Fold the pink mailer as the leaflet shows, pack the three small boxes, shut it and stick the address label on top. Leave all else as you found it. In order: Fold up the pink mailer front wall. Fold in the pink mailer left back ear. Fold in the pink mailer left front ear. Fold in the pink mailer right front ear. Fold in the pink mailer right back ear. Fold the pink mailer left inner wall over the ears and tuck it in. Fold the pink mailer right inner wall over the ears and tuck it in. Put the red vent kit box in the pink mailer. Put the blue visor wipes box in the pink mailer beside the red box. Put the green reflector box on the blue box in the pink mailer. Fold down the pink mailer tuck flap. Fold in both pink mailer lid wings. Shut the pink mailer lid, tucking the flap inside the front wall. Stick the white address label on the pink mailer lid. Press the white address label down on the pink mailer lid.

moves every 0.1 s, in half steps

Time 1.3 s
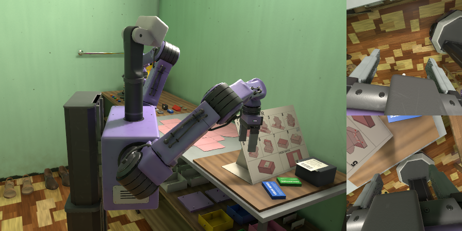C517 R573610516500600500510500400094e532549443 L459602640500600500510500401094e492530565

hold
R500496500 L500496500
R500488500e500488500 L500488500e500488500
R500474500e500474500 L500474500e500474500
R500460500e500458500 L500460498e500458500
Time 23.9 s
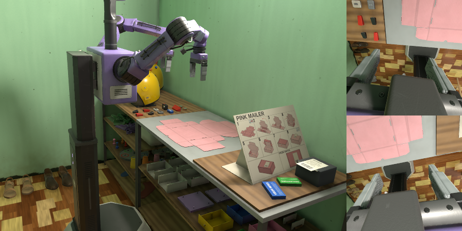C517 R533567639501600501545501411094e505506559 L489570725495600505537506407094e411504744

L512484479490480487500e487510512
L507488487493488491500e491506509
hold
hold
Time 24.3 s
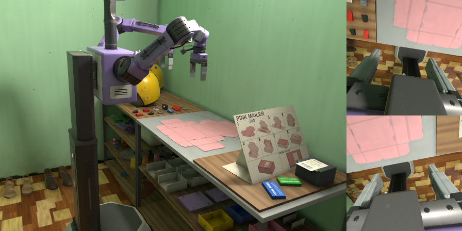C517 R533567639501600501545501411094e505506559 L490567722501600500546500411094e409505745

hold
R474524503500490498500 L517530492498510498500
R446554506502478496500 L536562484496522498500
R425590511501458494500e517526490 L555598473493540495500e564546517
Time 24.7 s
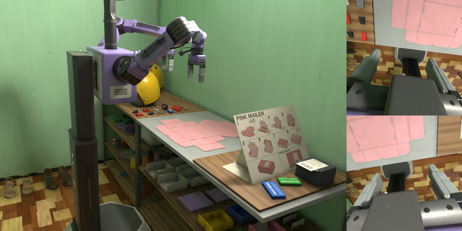C517 R529571639502600501550500413094e505506559 L493572721502600499541498409094e412507746

R421612517501444492497e528536501 L564616464491556493483e575564520
R422626521501430490500e538542518 L571628453489570489500e579578521
R422632525501422490496e542542533 L572630447488578485460e580586515
R423632527499414488500e544542551 L574630445488584481474
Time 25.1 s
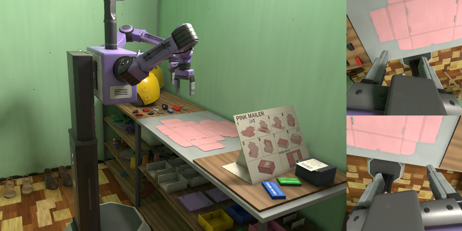C517 R515592643507600503579496439087e511513561 L504593714504600492504491400052e426519749

R421632527498410486496e546548565 L576626443487588477475
R419630530498406482500e542546586 L580626444489590475500
R417628530497404478497e538550602 L584624446491590473480
R417628528495406472500e531552625 L587626448493586471500
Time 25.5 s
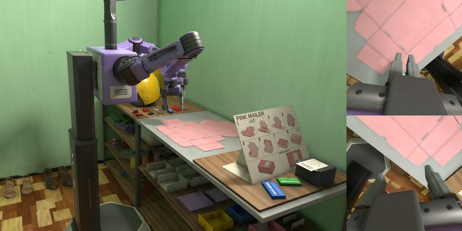C517 R501616648515599507599486490080e519520575 L518615704510598481451488414003e440537748

R418626526495414470500e520560641 L585626450495582470495
R428612522497430472500e508562636 L577628455495572472500
R444594517499446476500e497560615 L566628460497560474500
R461570513500464482500e494548585 L545624471498540482500
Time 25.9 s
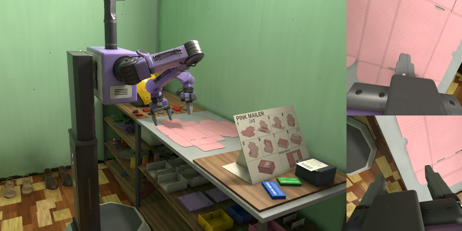C517 R489636652527595513589470535080e521531599 L532637696514595472417495445000e451557740

R475552507499478488500e493540559 L526614481499522488500
R486528504499488494500 L511592493
L504572500
L500550500
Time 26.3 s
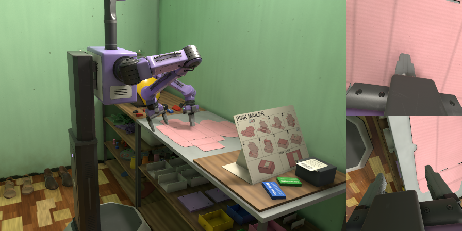C517 R485643653530594516583466544080e520536607 L535655694515594469412499453000e454569733

L500534500502500498500
R500500500 L500520500
hold
hold
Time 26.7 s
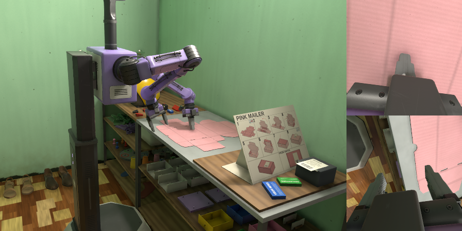C517 R485643653530594516583466544080e520536607 L535659693516594470412500453000e454571732

hold
hold
hold
R500518500502500498500 L500512500
R498534500502500496500 L498518500
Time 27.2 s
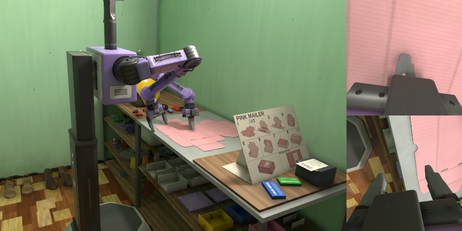C517 R485644653531594516583465544080e520537607 L535659693516594470412500453000e454571732

R498548498503500494500 L484518500
R500550498503500494500 L468520498
R500552500503500494500 L451520496
R496550500503500494500 L443520495
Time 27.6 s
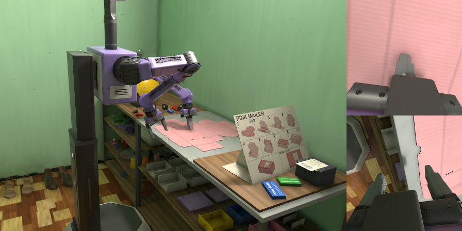C517 R485653652535592518581461543080e519544612 L532659693518594470412502453000e452569735

R496548500503500494500e494550519 L439520495e473500531
R496546500504500496500 L439520495
R500532500 L441520495
R500516500 L441520493
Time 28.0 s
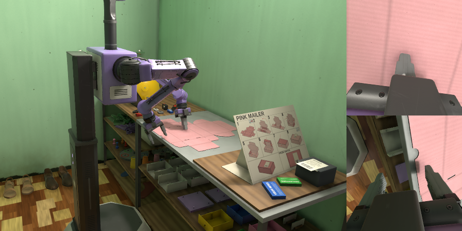C517 R484660652537591519580458543080e518552615 L523659693519594470412502453000e448567741

L441520493
L439520493
L439520495
L443520495
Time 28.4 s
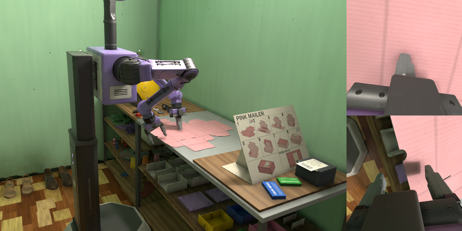C517 R484661652537591519580458543080e518552615 L515659692519594470412502453000e444564745

hold
L477520497
L490520499
hold
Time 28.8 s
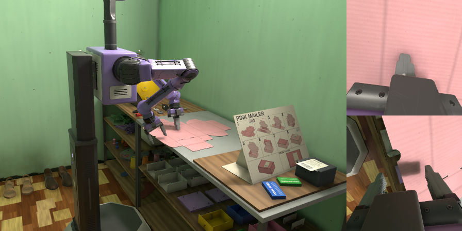C517 R484660652537591519580458543080e518552615 L512659692518594470412502453000e442563747

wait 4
R502502502
hold
hold
hold
R519500504500498500500
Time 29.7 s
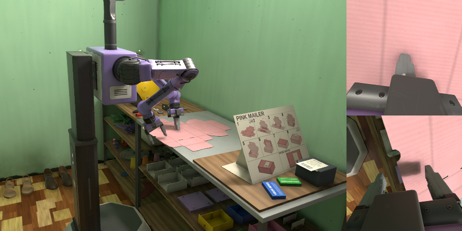C517 R484661652537591519580458543080e518552615 L512659692518594470412501453000e443563747

R535500506500494500500
R549502508500490500500
R549500508500490500500
R539488510
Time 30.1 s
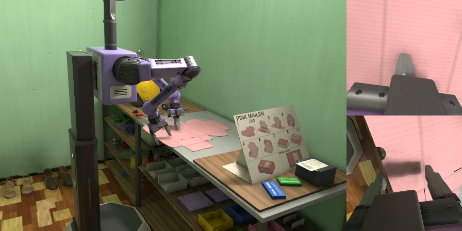C517 R492661653536591522578458547080e520550612 L512659692517594470412501453000e443563747

R527472509
R517462508
R515458508
R518458512e502462484
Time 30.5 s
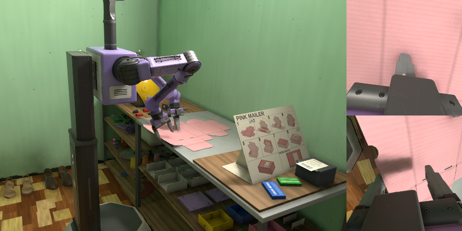C517 R494654654536591521578458547081e520543609 L512659692518594470412502453000e443563747

R522458514e502464482 Le498516498
R528458519e502464480
R535460522
R542464529500500500500
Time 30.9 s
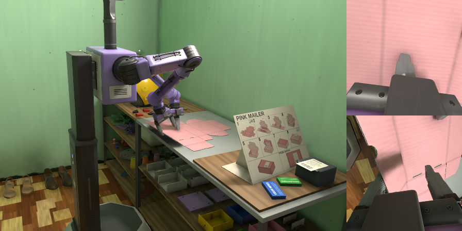C517 R498647656535591521578459548081e520537606 L512659692518594470412502453000e442564747

R550470534498500502488
R558484535495500507500
R558500535493502511471
R556516536493502513500
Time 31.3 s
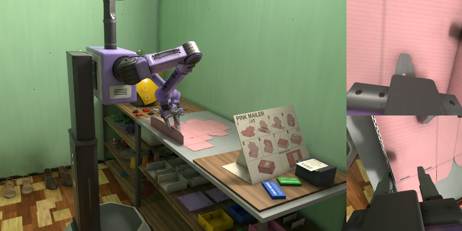C517 R506644662531593518579464549052e520532603 L512659692518594470412502453000e442564747

R556528536495502511496e506524501
R552542532497500506500e507536507
R545550527e506546513
R530542517498500500500
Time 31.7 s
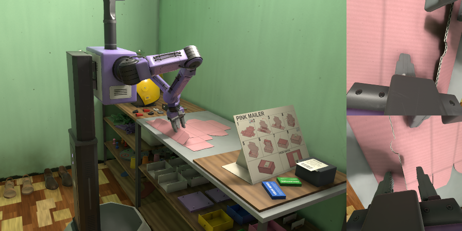C517 R514650667526595516581469550048e521537604 L512659692518594470412502453000e442564747

R517526508
hold
R513520505
hold
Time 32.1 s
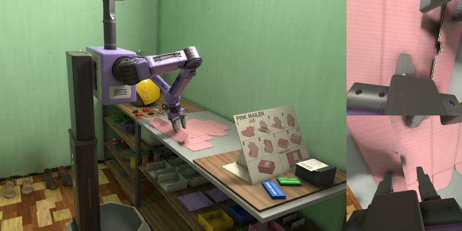C517 R515651667525595516581470550048e521538604 L512659692518594470412502453000e442564747

R508514501
R493500493
R476488483
R461486472
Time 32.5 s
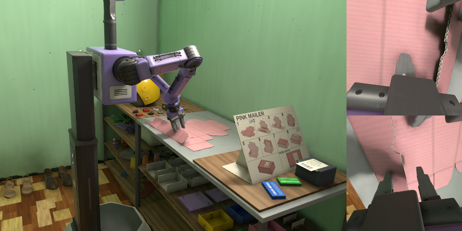C517 R512649666526595516581469550048e521537604 L512659692518594470412501453000e442564747

R452492469496500504495e499488494
R454502471491500511500e502498496
R461508476488500519493
R470512481485500524500
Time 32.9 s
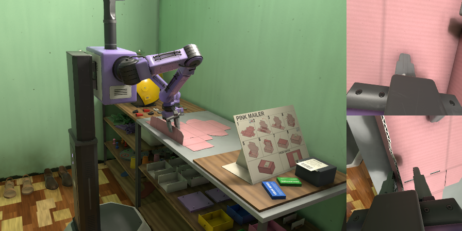C517 R505649661519597511583478551036e521535603 L512659692517594470412501453000e442564747

R476510485483502526493
R479508488481502528500
R481506490483500528500
R487504493488500519500
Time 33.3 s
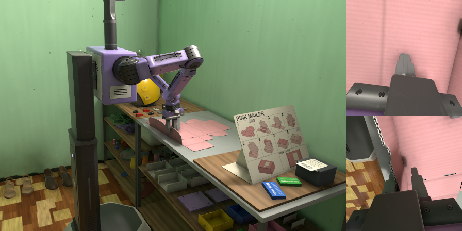C517 R501650658503600501585497552029e521537602 L512659692517594470412501453000e442564747

R494502497
hold
R500502500500500502471
hold
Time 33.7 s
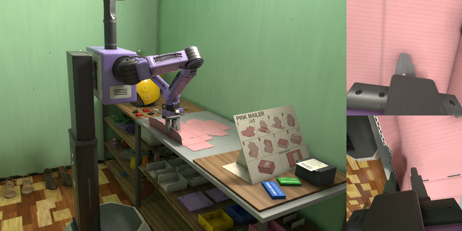C517 R500650658500600500585500552011e522537602 L512659692517594470412501453000e442564747

hold
hold
hold
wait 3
L502488520498496504500
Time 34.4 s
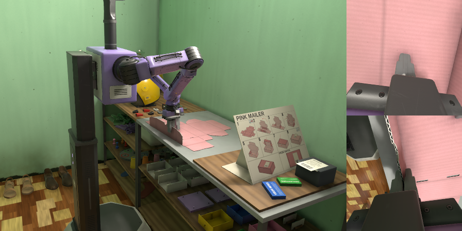C517 R500650658501600500585499553007e522537602 L512659692517594470412501453000e442564747

L509460543498490504500
L512440571498488500500
L504440586498490498500e450472538
R500500498502500502500 L490458604496494496500e434492542
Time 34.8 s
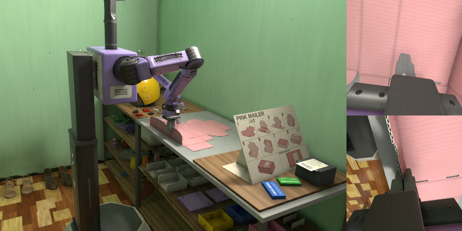C517 R501650658500600500585500552007e522537601 L513651702518594470415500448000e437560751

R502498498506500503500 L479472617494496497500
R504496498509500505500 L472482626491498495500
R504494498511500507500 L470486626491500495500
R502494496511500507500 L471496616491500495500
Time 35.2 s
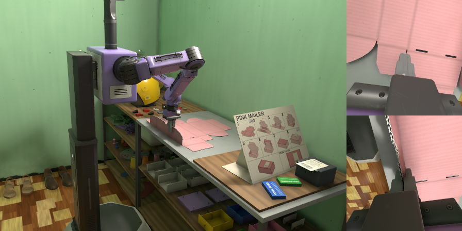C517 R501650658498600504585500553007e523537598 L509647723522592466416500446000e424559758

R502494496509500507500 L473510600494500497500e451522514
R502498498507502505500 L479534575494500497500e472530505
L486552552e488534497
R500502500e503508490 L495560525498500498500
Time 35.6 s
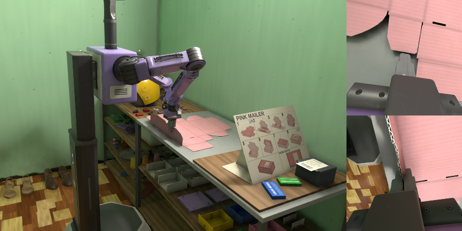C517 R501649657496600508585500552007e524537594 L505651738523590462415500447000e418564760

L502556504498500498500
L512536482
L517514472
L519486472
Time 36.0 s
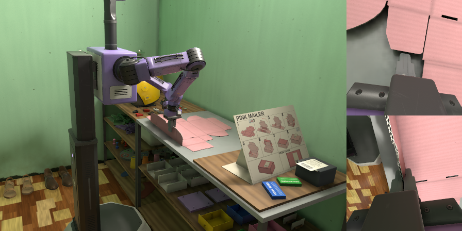C517 R501649657496600508585500552007e524538594 L507658737524589461415500447000e420568758

L520466478
R498504502498500500500 L520456478502500502500
R496504504496498498500 L523458471502500502500
R497506506494496497500 L526466463502500502500
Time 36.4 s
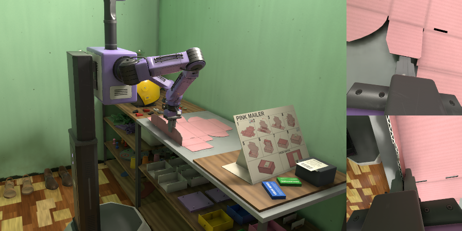C517 R501649657497600505586500551007e523538596 L510652733524590462416500446000e422564758

R497504506493496495500 L527476459502500502500
R497506506493496495500 L530488450506500503500
R496506504493496495500 L534498448511500507500
L536506444513500509500
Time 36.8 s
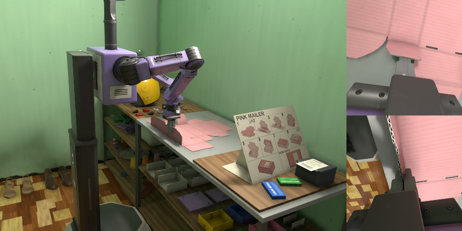C517 R501650658500600500586500551007e522537601 L515649725522591465416500446000e429562756

L538514443511500509500
L534522446509500509500e562510461
L532530450507500509500e557518457
L529532458503500512500e551524456
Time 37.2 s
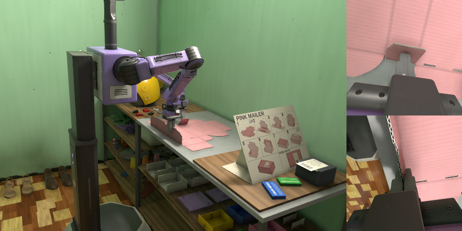C517 R501650658500600500586499552007e522537601 L521652715516594471416498447000e440562749

L526528465497500512500
L516526478
L509522489
L502522498
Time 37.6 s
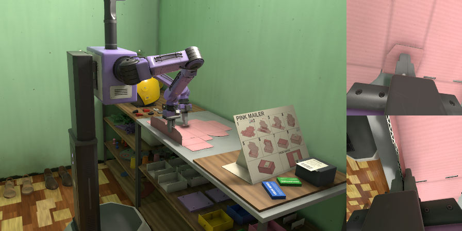C517 R501650658500600500586500552007e522537601 L525657711511595470416493447000e446566743

L500522500
hold
hold
R500502502
hold
